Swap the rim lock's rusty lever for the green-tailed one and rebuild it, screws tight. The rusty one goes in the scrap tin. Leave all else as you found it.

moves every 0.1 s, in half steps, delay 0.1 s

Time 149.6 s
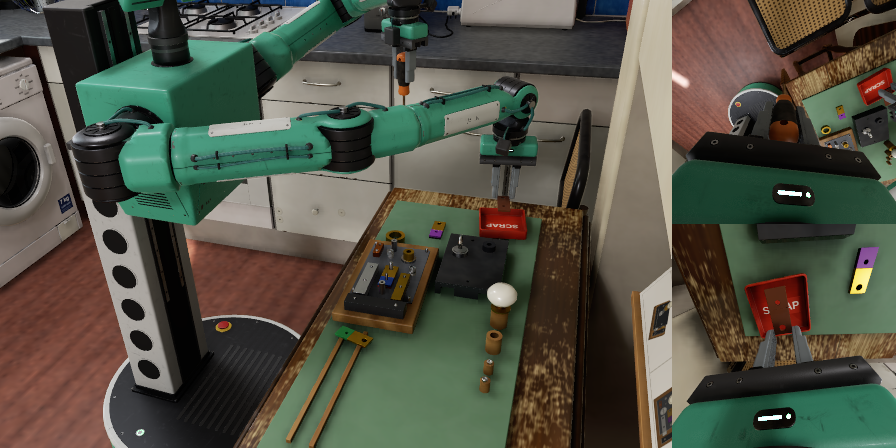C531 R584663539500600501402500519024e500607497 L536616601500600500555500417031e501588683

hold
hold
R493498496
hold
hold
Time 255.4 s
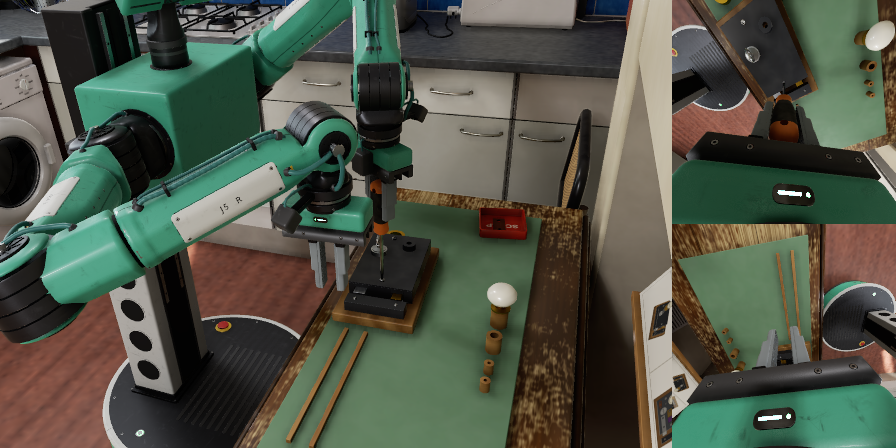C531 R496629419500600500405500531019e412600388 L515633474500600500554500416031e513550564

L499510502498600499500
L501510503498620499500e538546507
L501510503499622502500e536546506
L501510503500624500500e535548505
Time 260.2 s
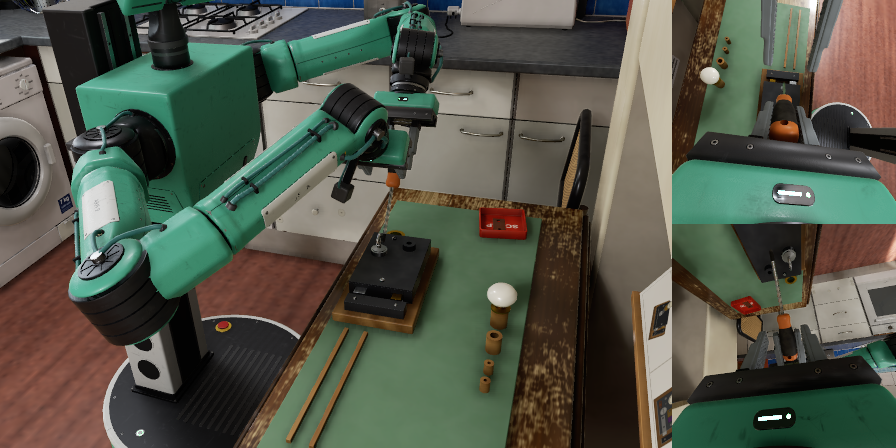C531 R519617484524570567406500534048e436607393 L523623497478578441407502536031e540591622

L498498503499498502500
L499498502
hold
hold
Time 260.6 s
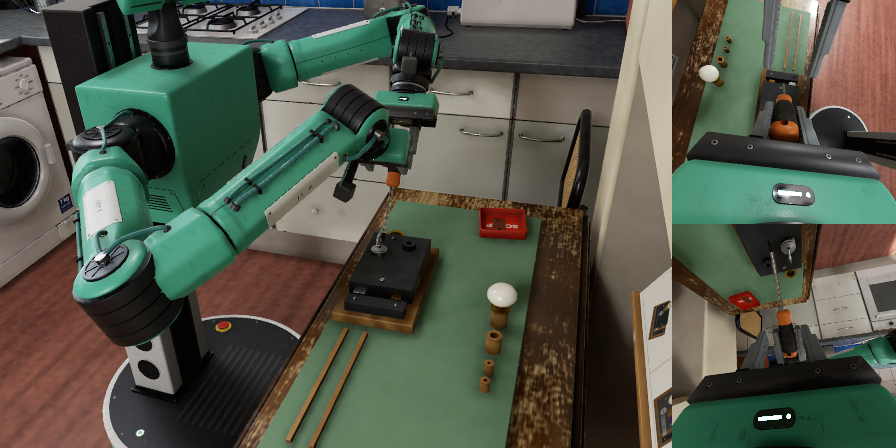C531 R520617486525568568406500534048e437608393 L523623498478577440406500534031e540592623

hold
R497500501 L497498501
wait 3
R500504507
R503512514
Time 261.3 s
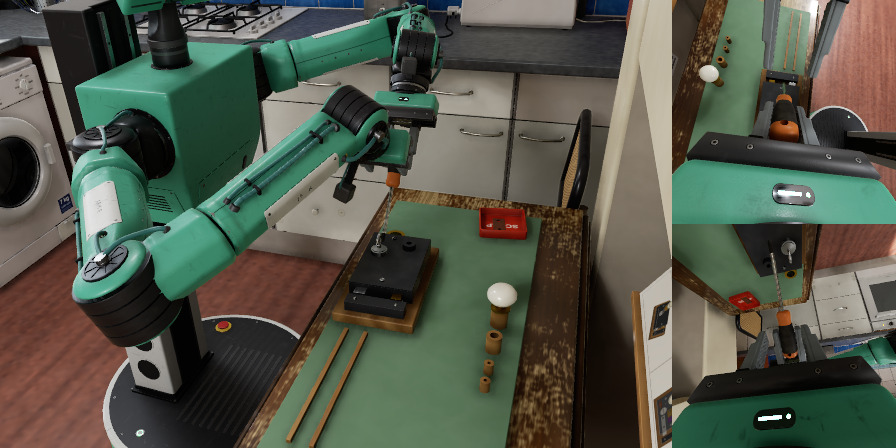C531 R520618486525568568406500535048e437608393 L522623497478577440406500534031e540592623

R507522526
R509530534
R511534538502500501500
R511532535
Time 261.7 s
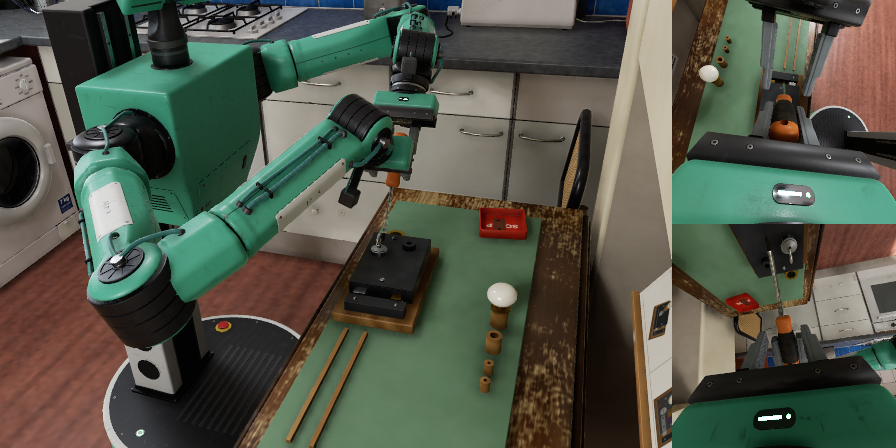C531 R522623491525569568406500534048e440610394 L523623497478577440406500534031e540592623

R509524527500500500500
R504514517
R499506509e505496503 Le500504500
R498500503
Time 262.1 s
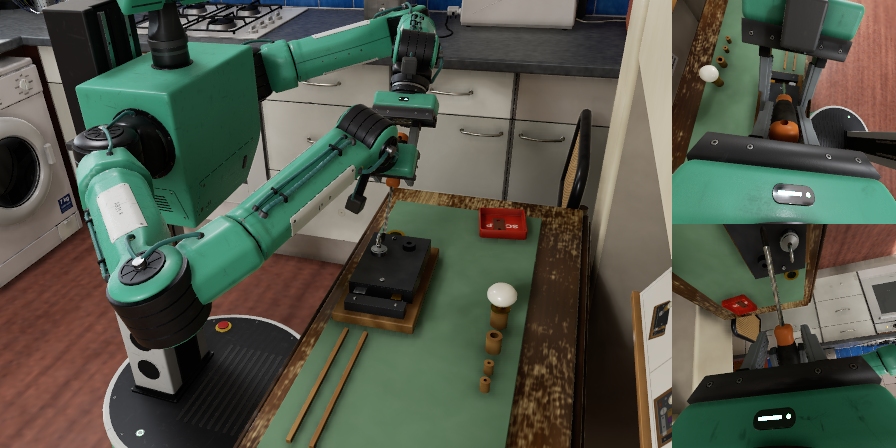C531 R524628496525568569406500534048e444612396 L523623497478577440406500534031e540592623

hold
hold
R499498502500500500460
R499498502500500500460
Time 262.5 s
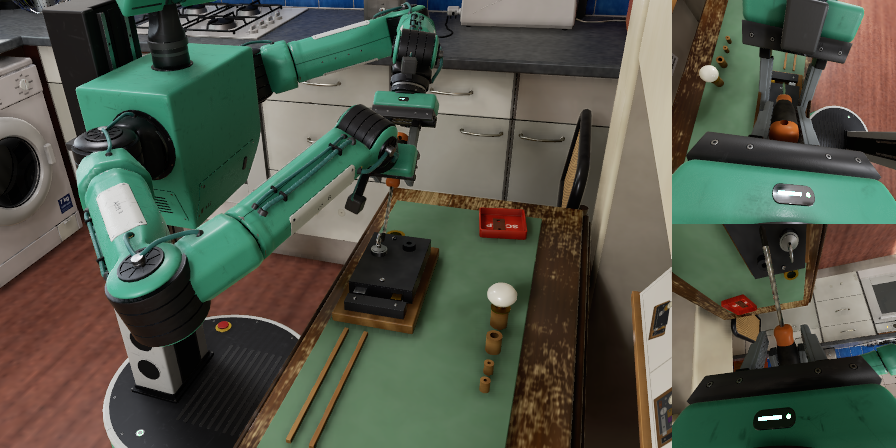C531 R524628496525568569406500534046e444611396 L523623497478577440406500534031e540592623

R499498502500500500465
hold
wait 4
L496498502500500500519
hold
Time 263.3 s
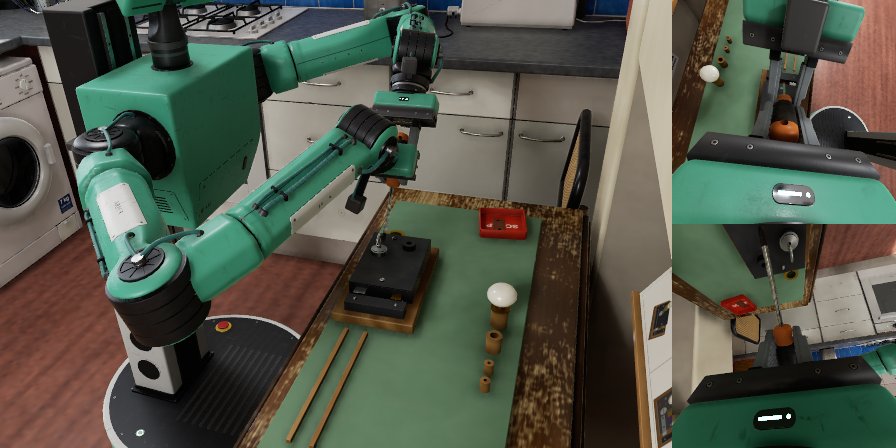C531 R524628496525568569406500534025e444611396 L523623497478577440406501534031e540592623

hold
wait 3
L502488508
L506474520e497488517
L510454540
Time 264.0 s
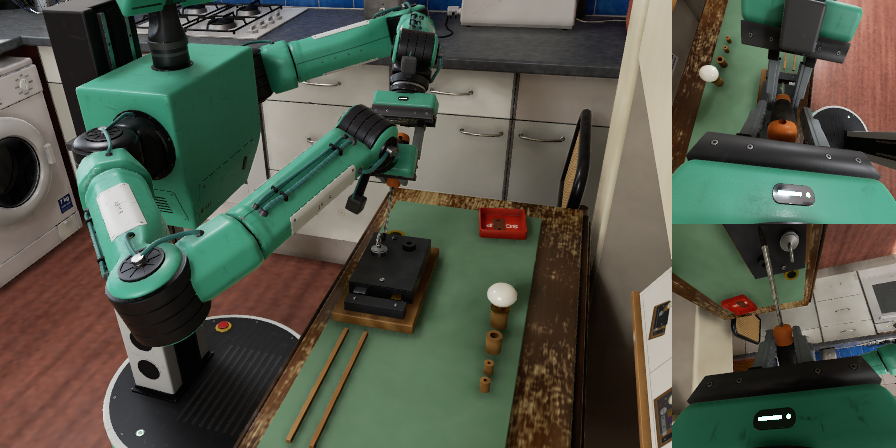C531 R524628496525568569406500534025e444611396 L523621498478577440406500534050e540590625

R499500502 L513440558501500498500
R505504503497500501500 L515448573506500499500
R518508502492500502500 L515462585511500498500e478484557
R543520503482500505500 L512484597518500495500e474484564
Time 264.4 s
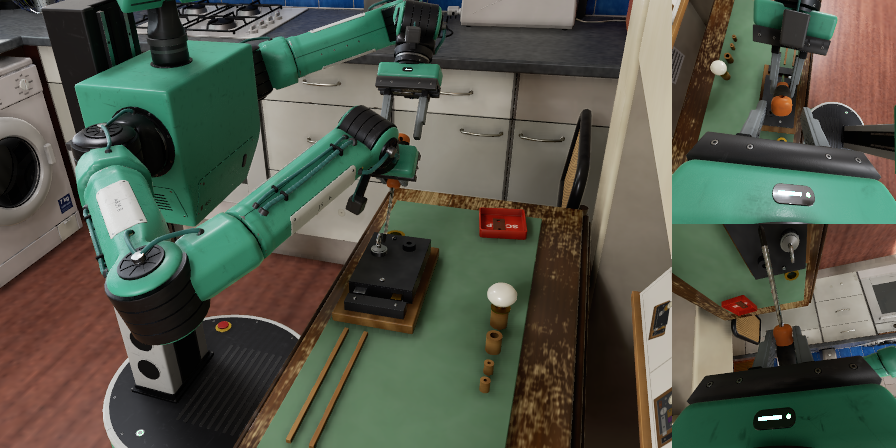C531 R524628496525569568406500534025e445610397 L526611509479578441406501534050e537588633

R566534504475500510500 L509500610521498492500e471490564
R584544506466500512500 L508508614523498493500e469498568
R593548507464502513500 L509510612523498493500e467500567
R596550506462502511500 L508510611523498493500e466502561
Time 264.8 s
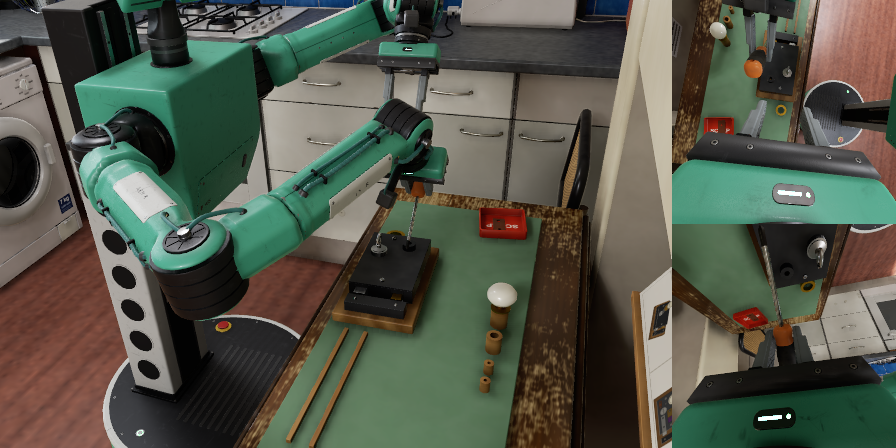C531 R540637497518583553406499534025e464605409 L529610534484587454406500533050e529586651

R595550503462502511500 L508510611524498492500e464504560
R595550503462500511500 L507510613524500492500e461508561
R593548502462500511500 L508510611524500492500e461506554
R593548502462502511500 L508508611524498492500e460508553
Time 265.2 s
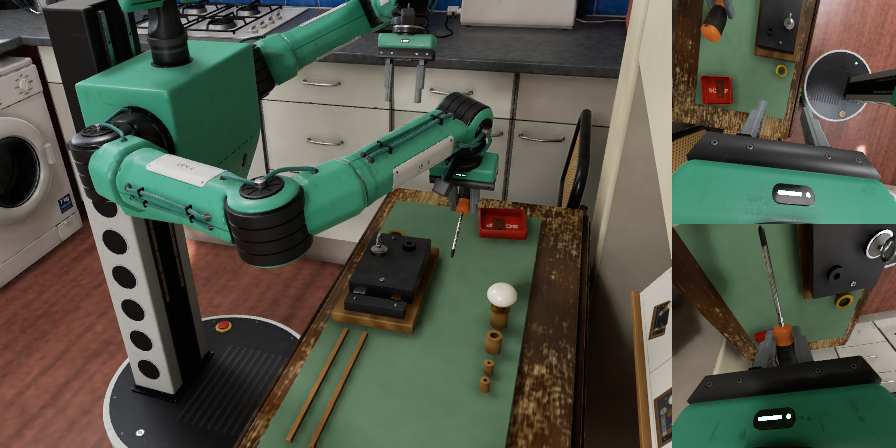C531 R560648497509595529406499534025e482600429 L531613558490594469405500532050e520587665

R592548501464502513500 L508508611524498492500e460516553
R577550502469500509500 L506508610523498493500e457514549
R558556501475500506500 L506508610525498494500
R532560499486500503500 L506506606524498492500
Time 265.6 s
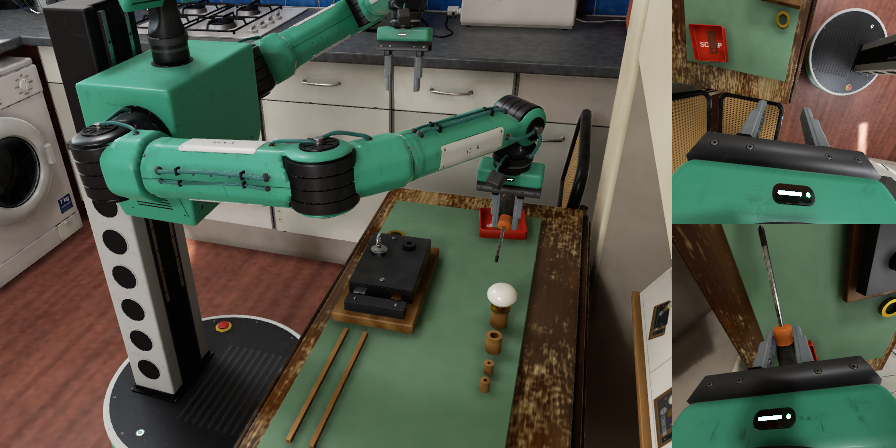C531 R577657498501600507406499535025e494600450 L533615579495598483405500531050e513589674

R511564498494500501500 L506504596521498492500
R500566496 L504502571518498495500
R498562499 L502502546512500496500
R498546499 L501500522
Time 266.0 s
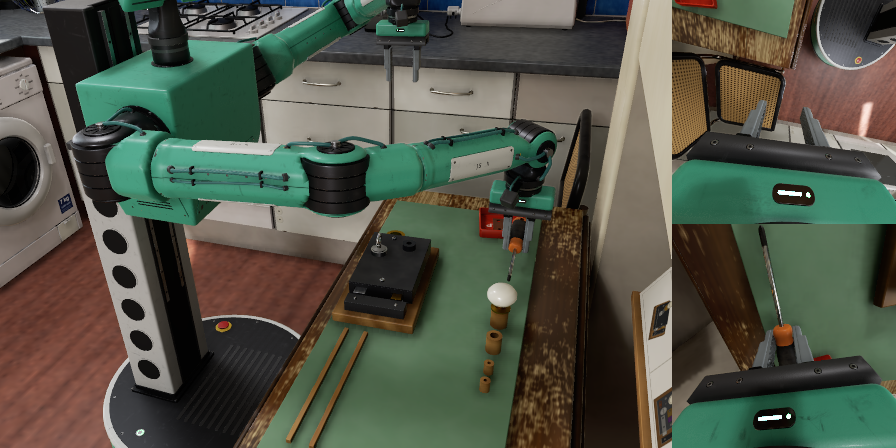C531 R581671498499600500406499535025e497608458 L535616599500600497404500529050e504593682

R498530499e502514511 L498498506503500499500
hold
R496502500501500498519
R496498500
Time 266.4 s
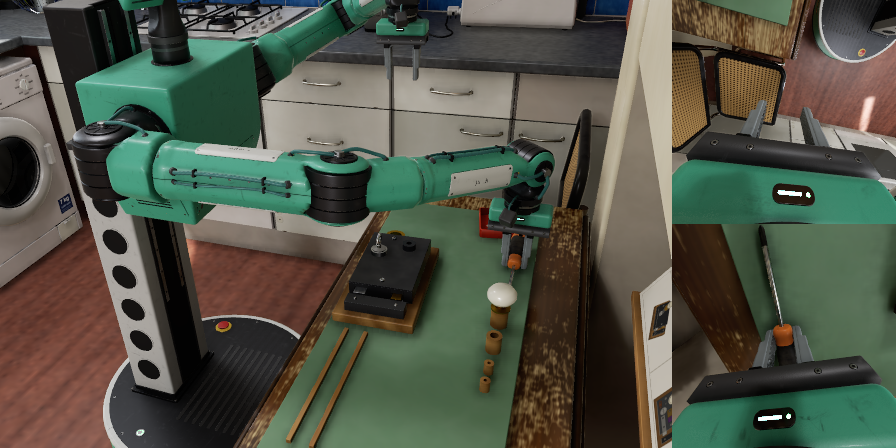C531 R582678498500600500406500535025e497611459 L535616602500600500405500530050e503594683

R498496499500500500500
L498498499
hold
R496498500
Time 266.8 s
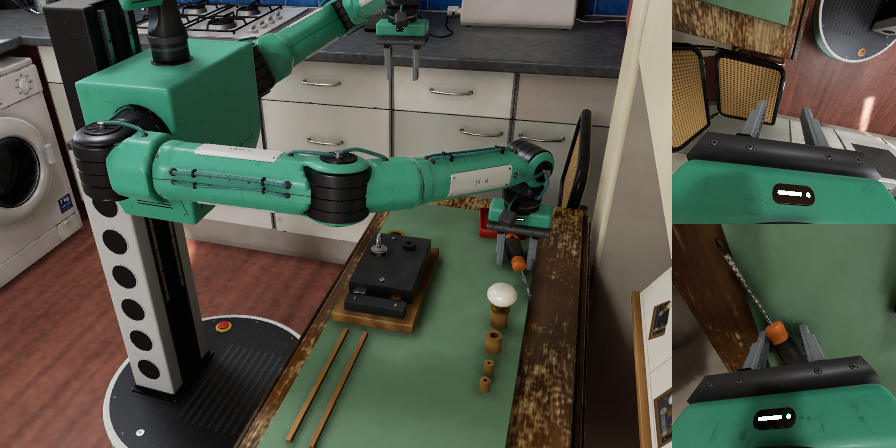C531 R582678498500600500406500535044e497611459 L535616602500600500405500530050e503594683

hold
hold
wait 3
R497496498 L498498496
L496498495
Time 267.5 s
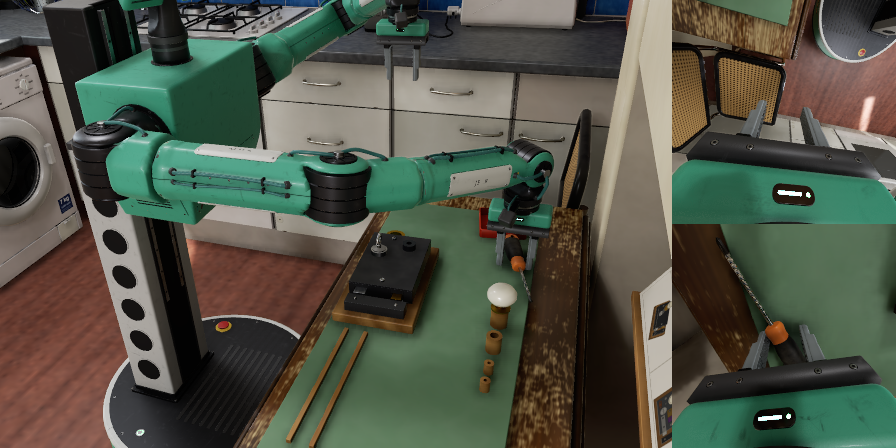C531 R581678498500600500406500535044e497611459 L535616602500600500405500530050e503594683

hold
hold
hold
hold
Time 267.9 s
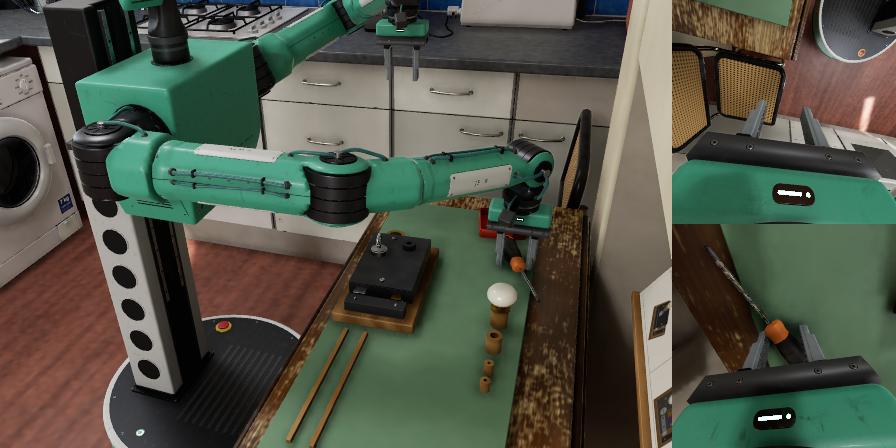C531 R581678498500600500406500535044e497611459 L535616602500600500405500530050e503593683

hold
R497484498
R497468498
R496444500
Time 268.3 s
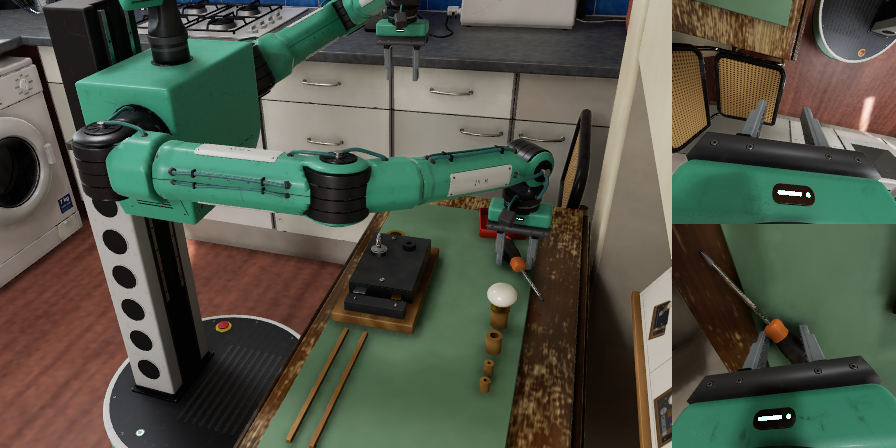C531 R581676497500600500406500535044e497609458 L535616602500600500405500530050e503593683

R492428502
R475428510
R457444520e490464475
R434468529500498500500e484472462
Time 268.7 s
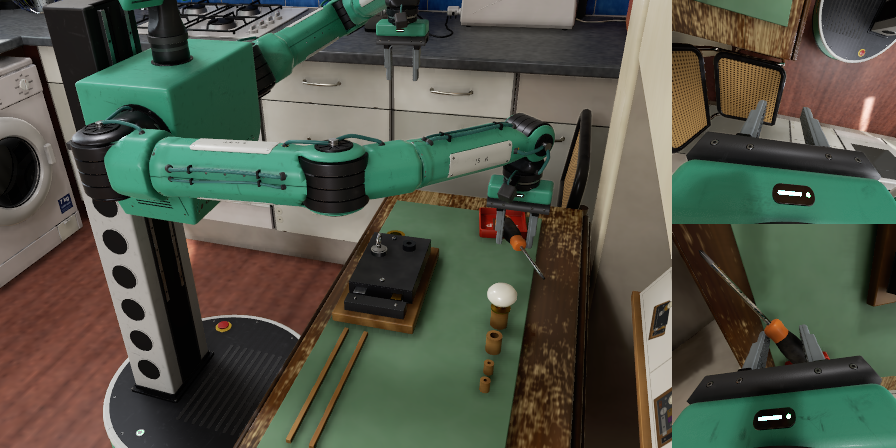C531 R579664499500600501406500535044e496604456 L535616602500600500405500530050e503593683

R418486540500498500510e482484458 L498496499
R410496545500498500500e485488464
R407498545
R406498544
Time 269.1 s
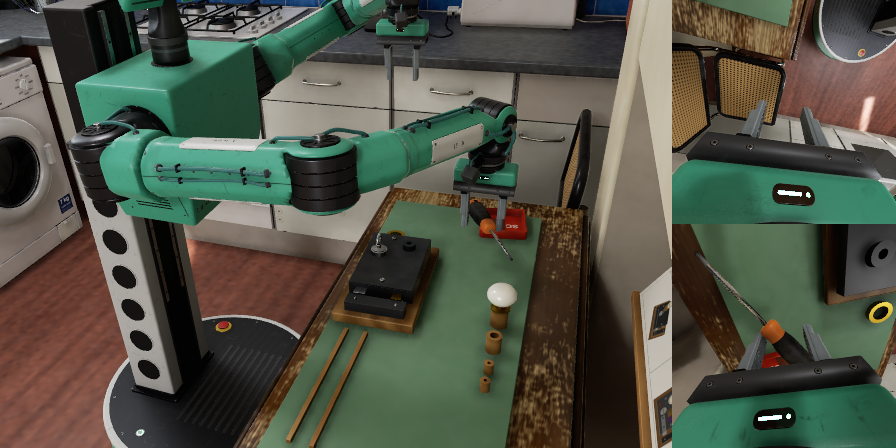C531 R561661508500600500406500534054e491598445 L535616602500600500405500530050e504594683

R407498545500498500500
R406498547e493490489
R406498547502498501500e496488495
R411502543501498503500e498496496
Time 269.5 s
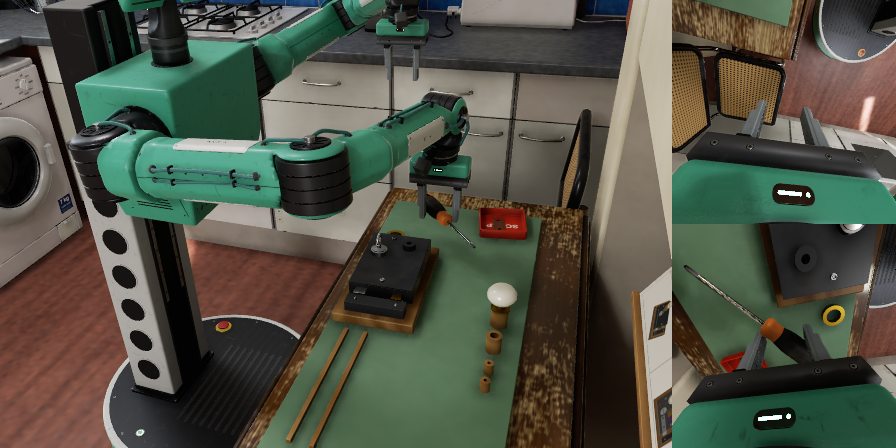C531 R544660517501600500406501533054e489597442 L535616602500600500405500530050e504594683

R419510539e502502504
R439526530
R460538518500498500500
R480538509
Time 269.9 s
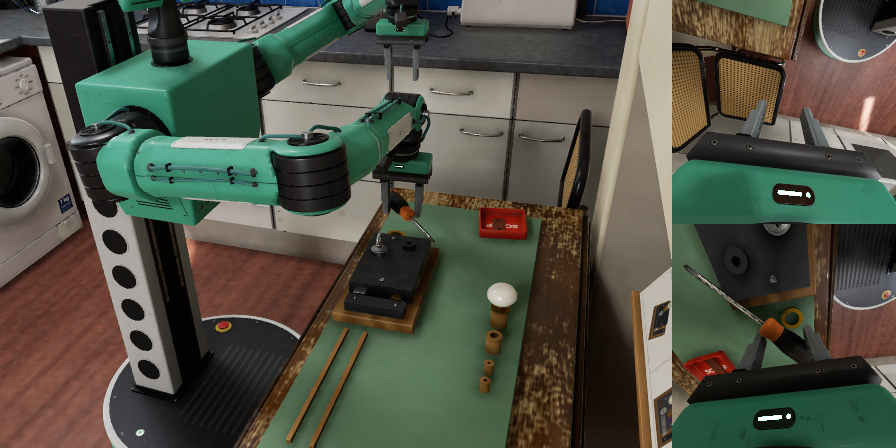C531 R527664526500600500405500532054e490598442 L535616602500600500405500530050e504594683

R492528502
R497514501
hold
hold
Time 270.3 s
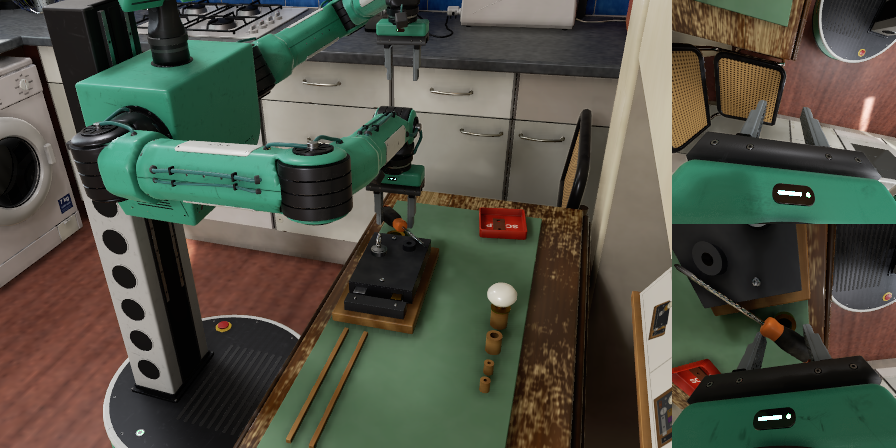C531 R526670526500600500405500531054e490600442 L535616602500600500405500530050e504594683

hold
R499498497498496499500
R499498497496488500500
R499498494490478501500
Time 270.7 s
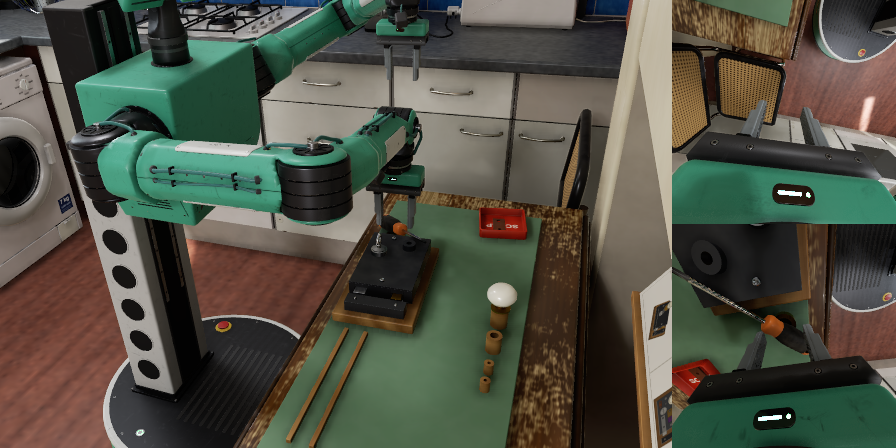C531 R526670526500600499404501529054e490600442 L535616602500600500405500530050e504594683

R500498493484468499500
R500498493481460497500
R501498491479458499500e512478534
R501498491479458499500
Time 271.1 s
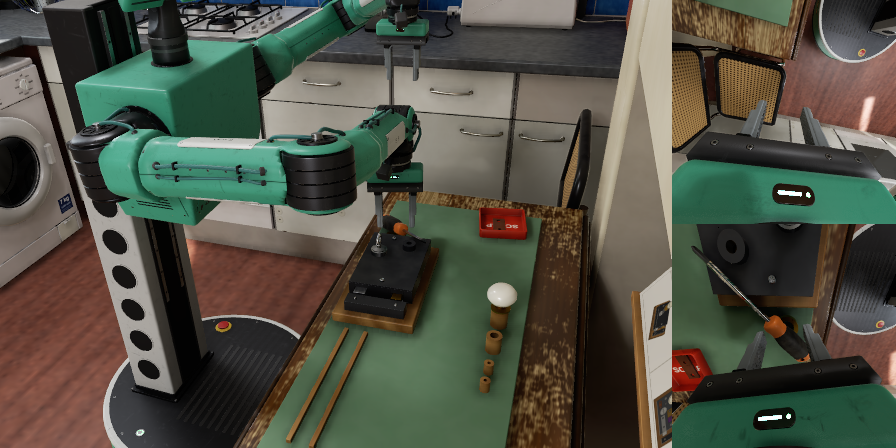C531 R526670525502599487400503504054e492596448 L535616602500600500405500530050e504594683

R503498492479458499500
R503498492479460499500
R503500492482464498500
R501508491487472499500
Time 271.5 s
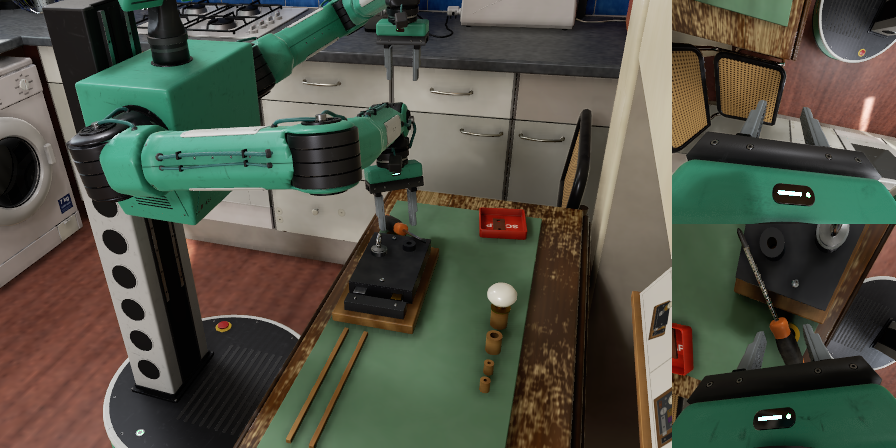C531 R527670523508596474403501474054e494593453 L535616602500600500405500530050e504594683

R501512491493482500500
R502512494
R500510496
hold
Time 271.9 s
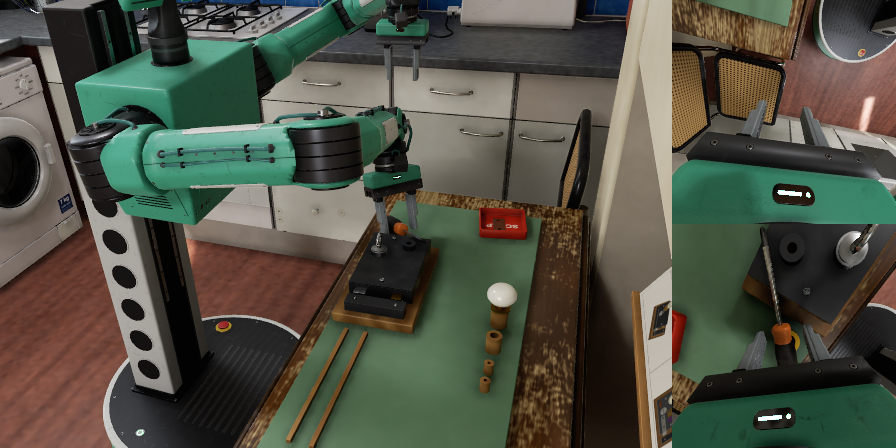C531 R528672522511595471407500463054e494593453 L535616602500600500405500530050e504594683

R497500498498500499460
R497498501498500499460
R497498501500500500460
R498498499500500500473
